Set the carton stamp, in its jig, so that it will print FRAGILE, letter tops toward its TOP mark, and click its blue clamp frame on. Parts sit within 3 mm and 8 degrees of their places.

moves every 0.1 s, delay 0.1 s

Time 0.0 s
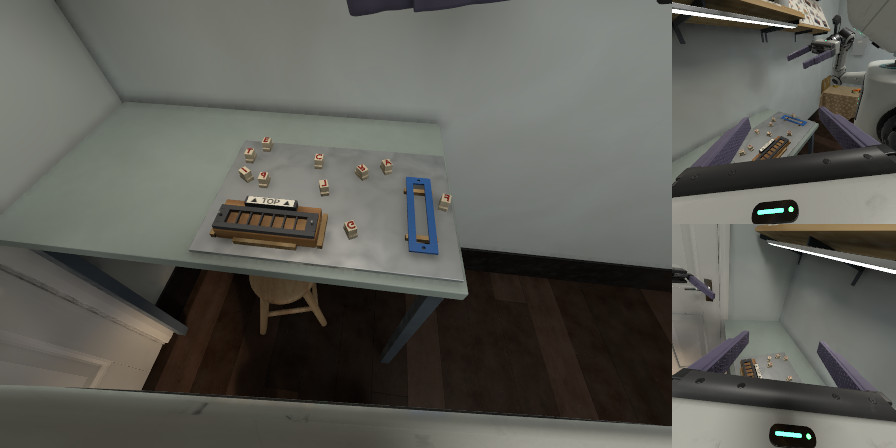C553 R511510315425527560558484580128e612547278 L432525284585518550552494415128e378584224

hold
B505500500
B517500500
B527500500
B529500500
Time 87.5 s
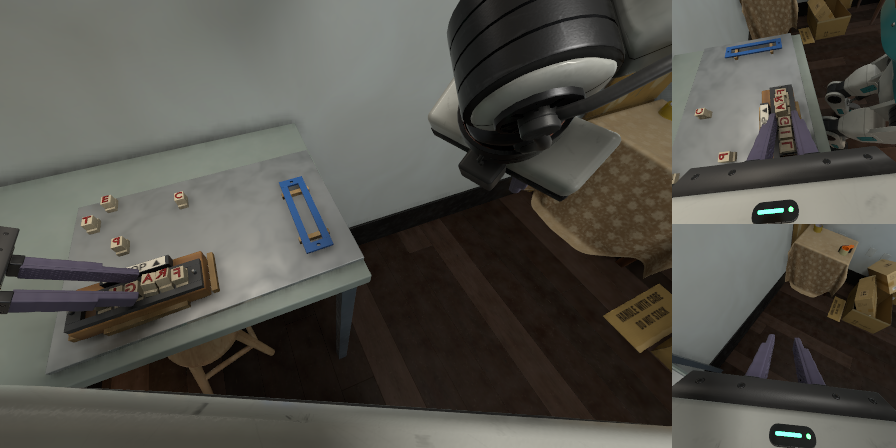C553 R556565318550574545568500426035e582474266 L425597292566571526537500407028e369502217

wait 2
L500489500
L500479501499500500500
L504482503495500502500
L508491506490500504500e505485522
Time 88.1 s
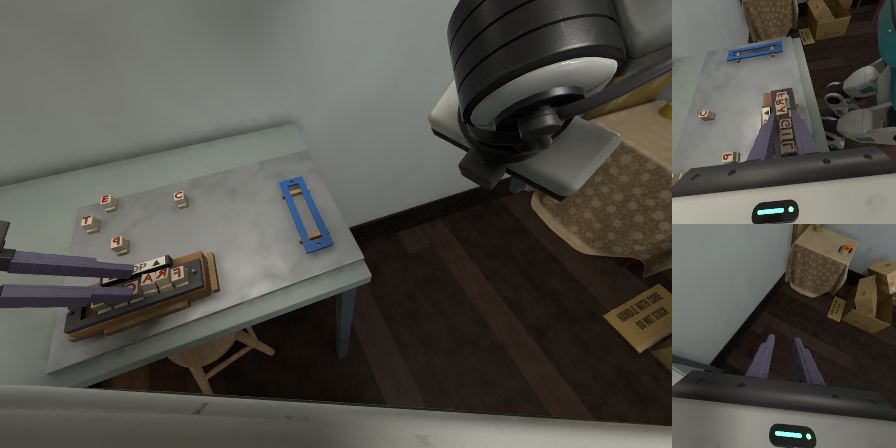C553 R556565318550574545568500426035e582474266 L425592292566571526537500407028e371499216

L509498508488500504500
L509500509488500504500
L509499508488500504500
L509499507489500504500
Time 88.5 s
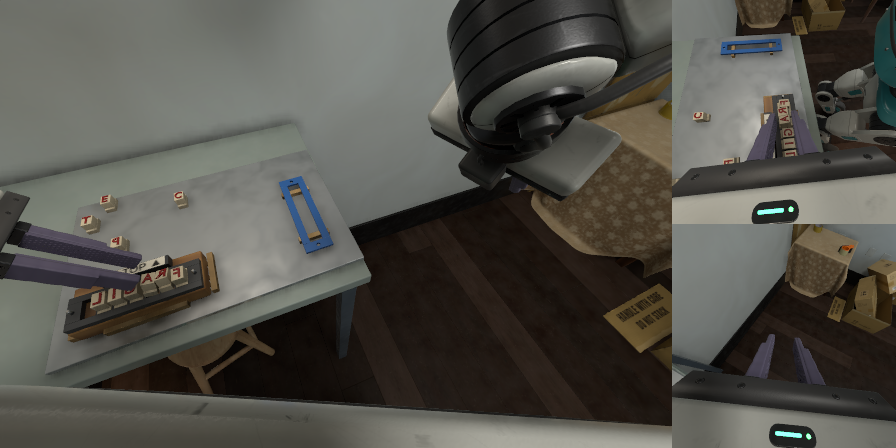C553 R556565318550574545568500426035e582474266 L428590295561578513537486408028e372494227

L506501504493500502500
L501504501
hold
L500501500
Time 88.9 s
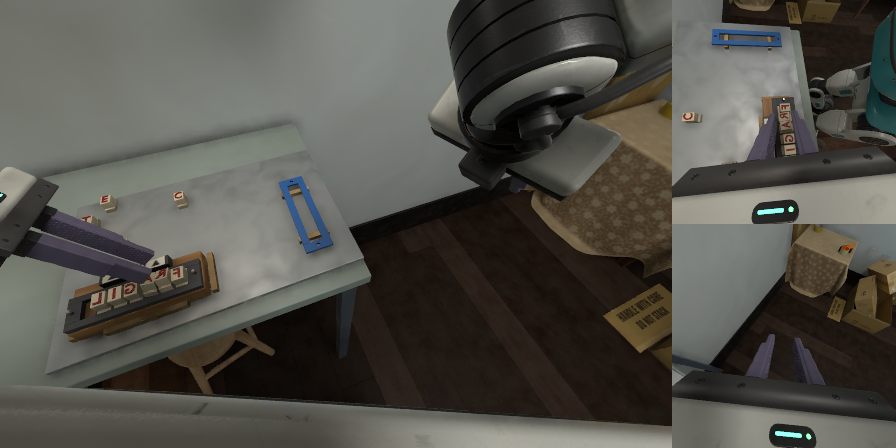C553 R556565318550574545568500426035e582474266 L431591297558582503537477410028e373493236

hold
hold
hold
L500505498501499501500
L500509497502499502500
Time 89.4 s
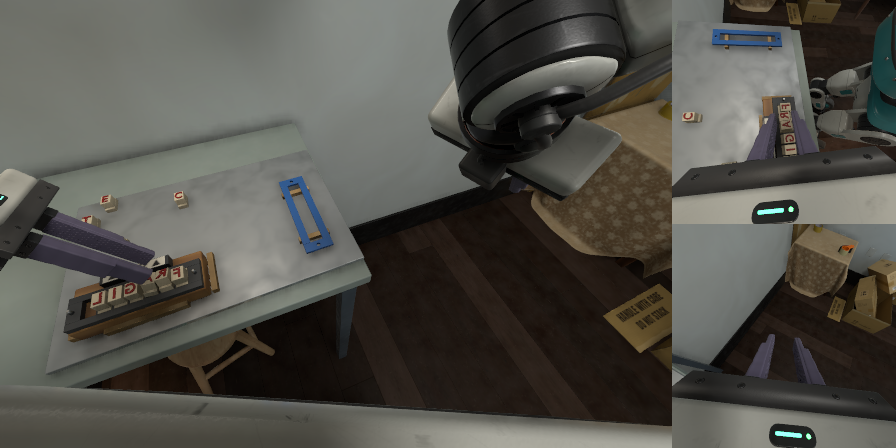C553 R556565318550574545568500426035e582474266 L431591297558581504537478410028e373493236

L500509498
L499508498
L499506498
L500503499
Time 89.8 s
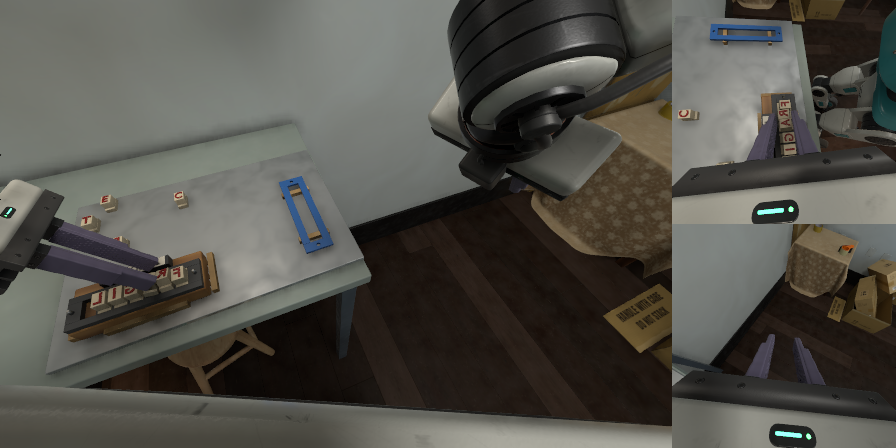C553 R556565318550574545568500426035e582474266 L431595296557582506538480410028e373493236

L500501500
L499501500
hold
L500500500
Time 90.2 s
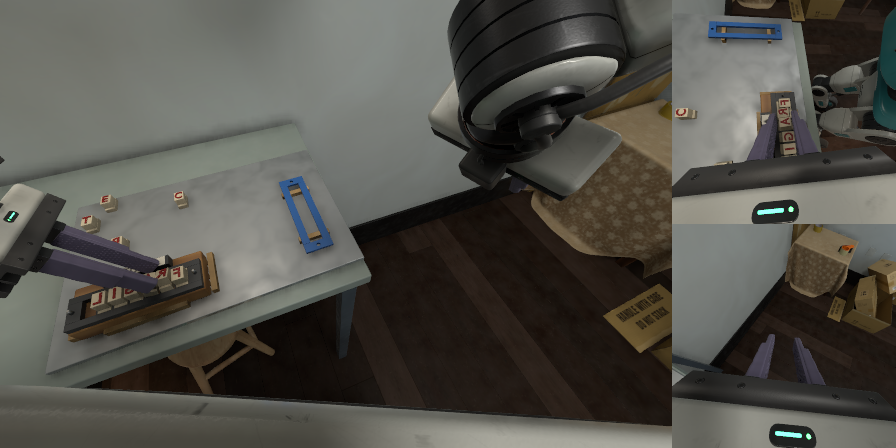C553 R556565318550574545568500426035e582474266 L430596296557582506538480410028e372494236

hold
hold
L500500500500500500472
hold
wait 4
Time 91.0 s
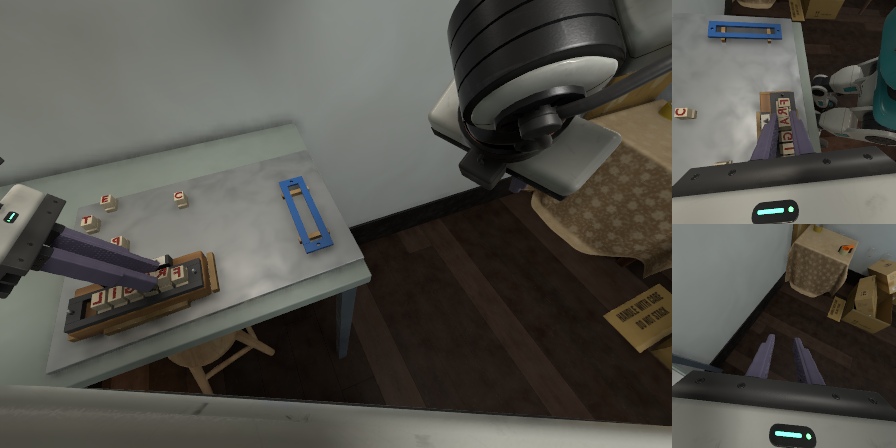C553 R556565318550574545568500426035e582474266 L430596296557582506538480410021e372494236

hold
L499499500503500499500
L499498499506500497500
L499497499510500495500
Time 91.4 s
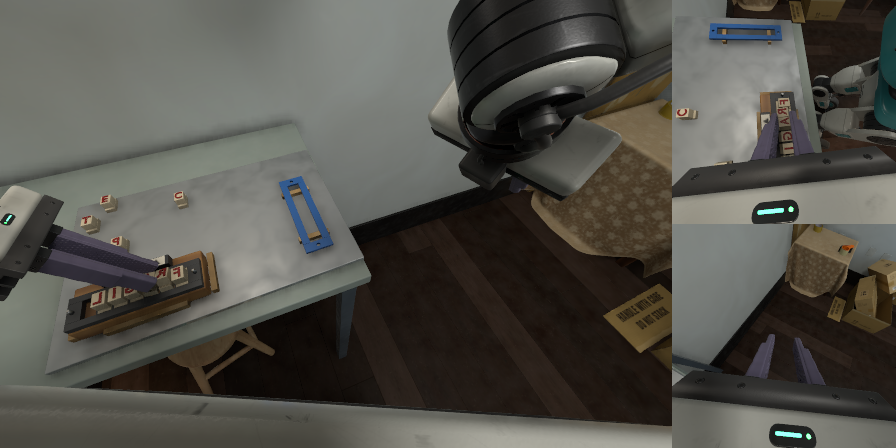C553 R556565318550574545568500426035e582474266 L430595296558581508538482409021e372494235

L499496498513500493500
L499495498514500492500
L499495498514500492500
L499497498512500493500
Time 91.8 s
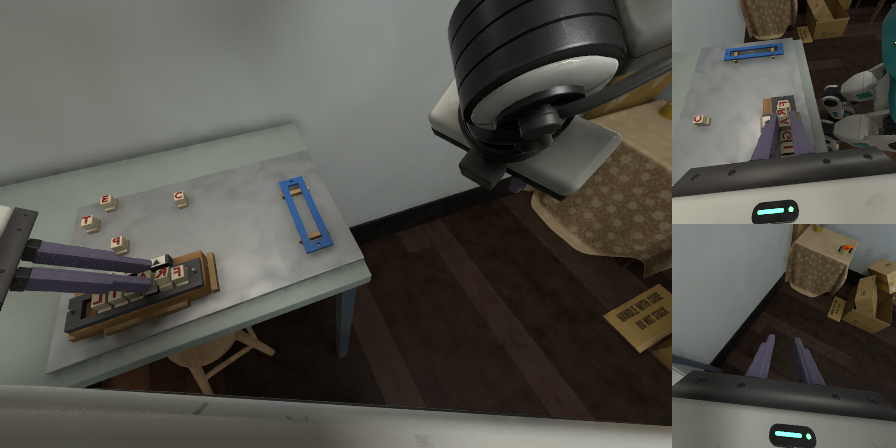C553 R556565318549574545568500426035e582474266 L430593295566571524537496407021e370500222

L500498498510500495500
L500498498507500497500
L499499499504500498500
L499500499
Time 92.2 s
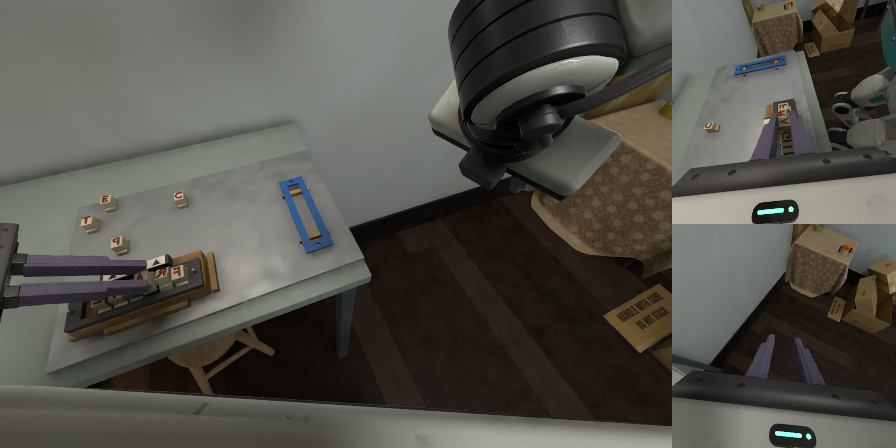C553 R556565318549574545568500426035e582474266 L430592294571562533538506408021e369505214

hold
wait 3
L500499501
L501500501
L501503500
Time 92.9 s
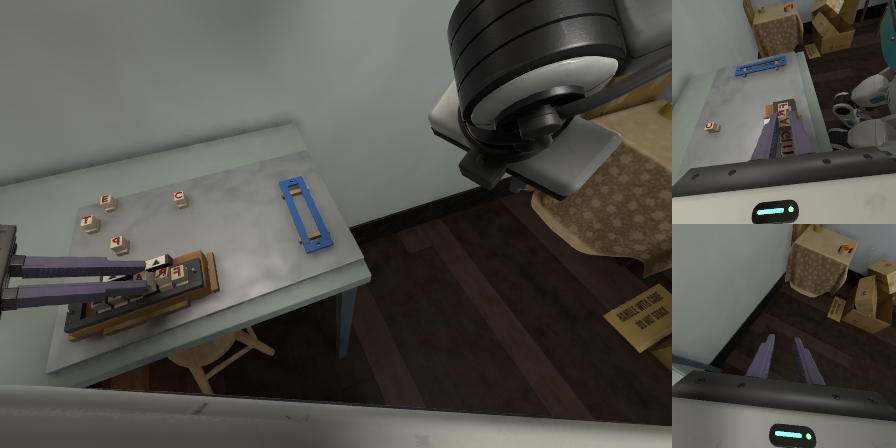C553 R556565318550574545568500426035e582474266 L429592294571562533538507408021e369505213

L500506500
L500505499
L500503498
L499502498
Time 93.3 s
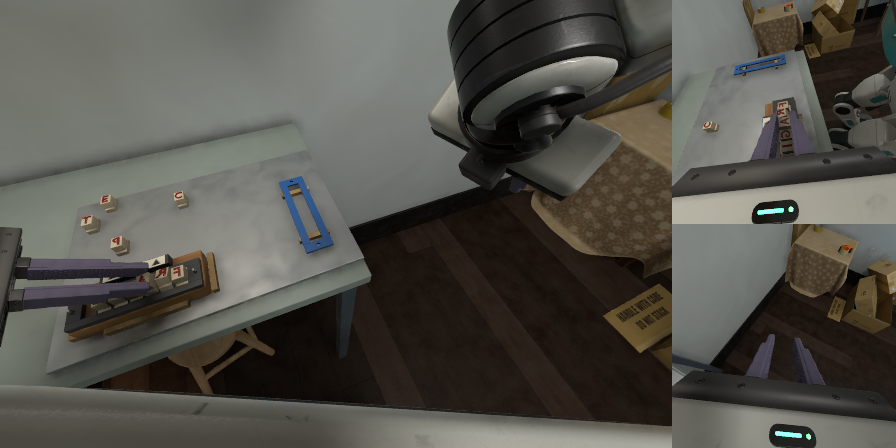C553 R556565318550574545568500426035e582474266 L430594294571562533538507408021e368506214

L499502499499500501500
L500503500496500503500
L500504501493500505500
L501504501493501505500
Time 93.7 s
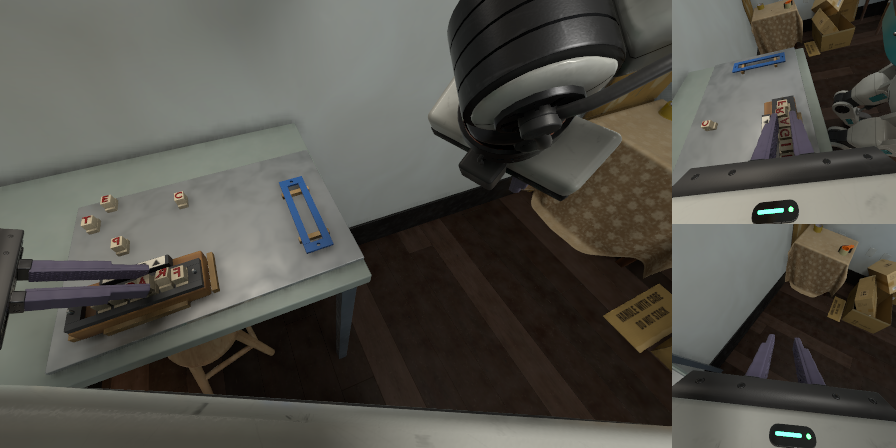C553 R556565318550574545568500426035e582474266 L429595294570564532538505408021e368505215

L501504502495500504500
L500502501497500502500
L500501501499500501500
hold
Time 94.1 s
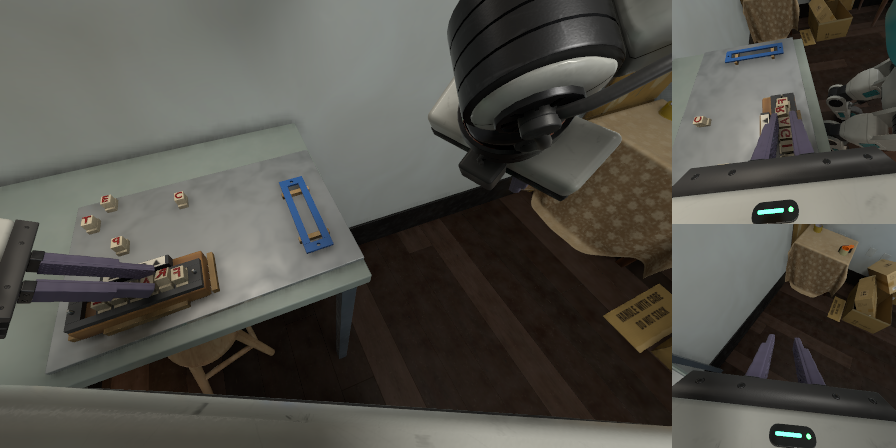C553 R556565318550574545568500426035e582474266 L430596294566571526537500407021e369502220

hold
L500500500500500500510
L500500500500500500507
hold
hold
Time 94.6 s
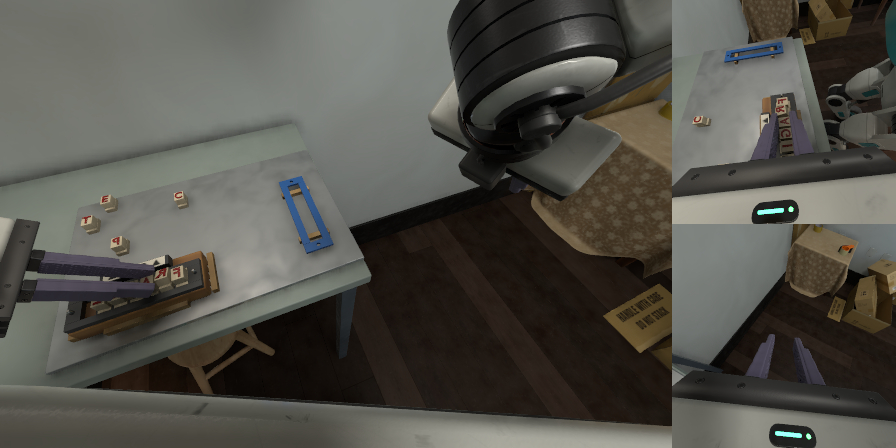C553 R556565318550574545568500426035e582474266 L430596294566571526537500407029e369502220

hold
hold
hold
hold
L500489500
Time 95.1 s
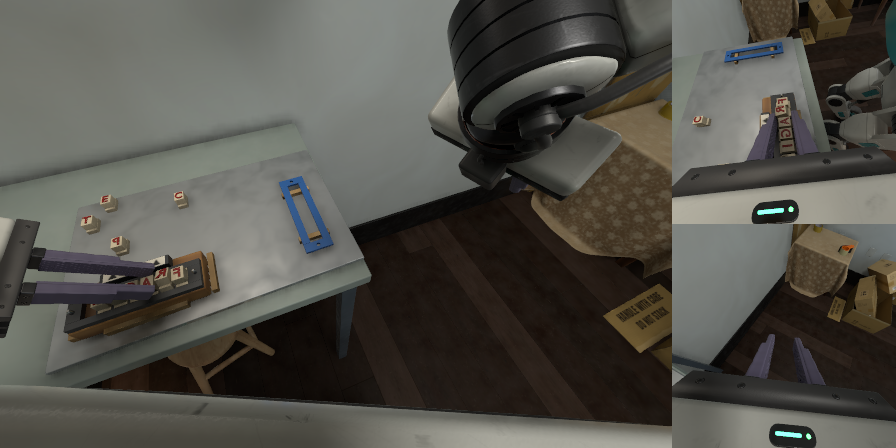C553 R556565318550574545568500426035e582474266 L430596294566571526537500407028e369502220

L501480501
L503483503495500499500
L506492506490500497500
L506498508488500496500e496502525
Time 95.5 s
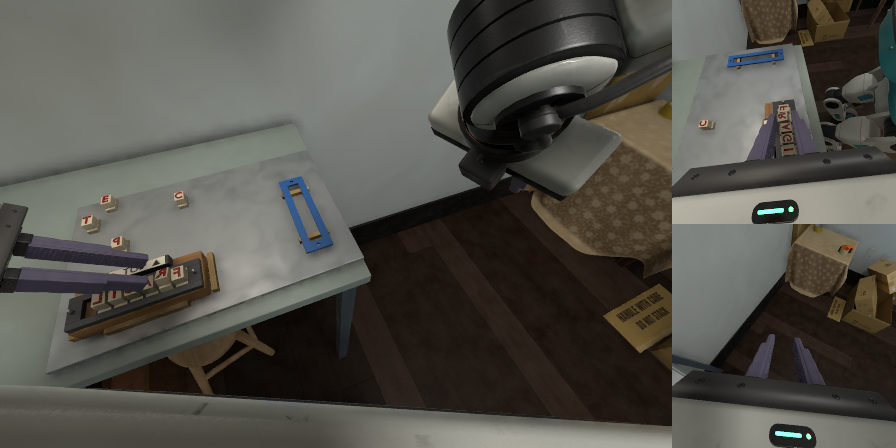C553 R556565318550574545568500426035e581474266 L431590296566571522537495407028e370499220

L506501508488499497500e495505526
L507501508488499497500e494509524
L507500508490500497500
L504502504494500498500
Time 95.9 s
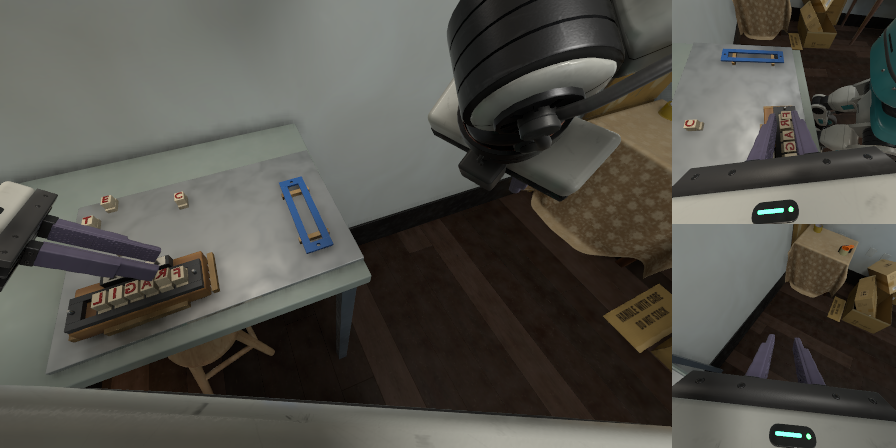C553 R556565318550574545568500426035e582474266 L434590299570571509537476410028e368502230

L501504500
hold
L500501500
hold
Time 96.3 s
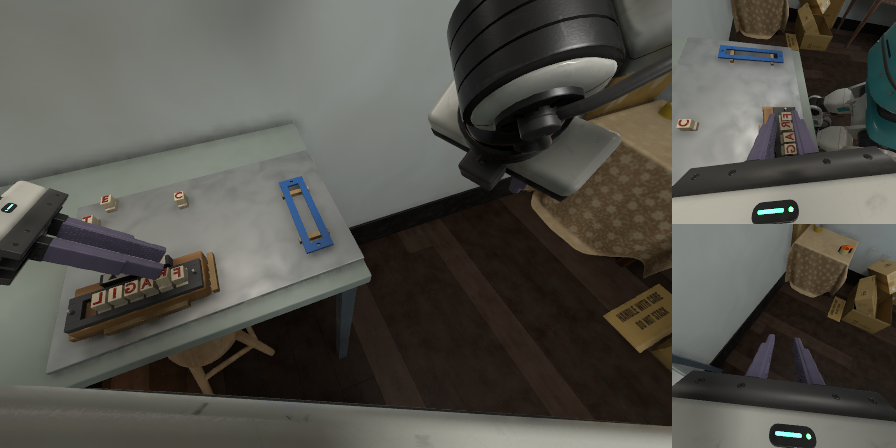C553 R556565318550574545568500426035e582474266 L434591299570571507537472411028e367504234

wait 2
L501504498501500498500
L501508497501500497500
L501509497501500498500
L500508498
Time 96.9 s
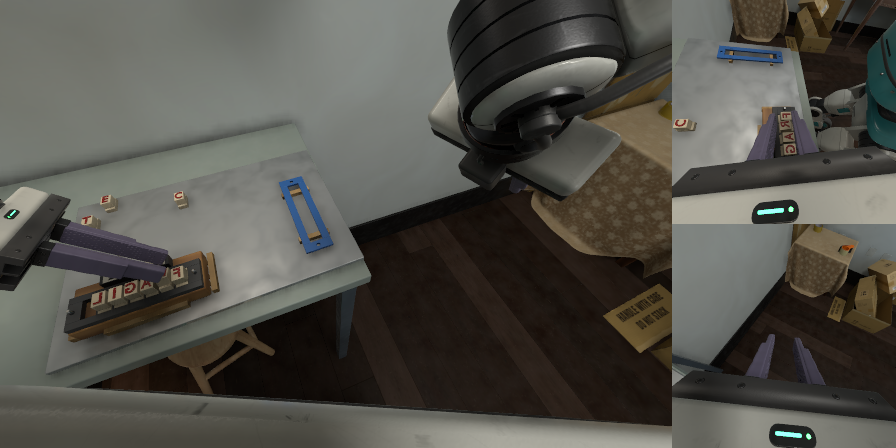C553 R556565318550574545568500426035e582474266 L435593299572569508536472411028e366506233

L501506498
L500504498
hold
L500501500
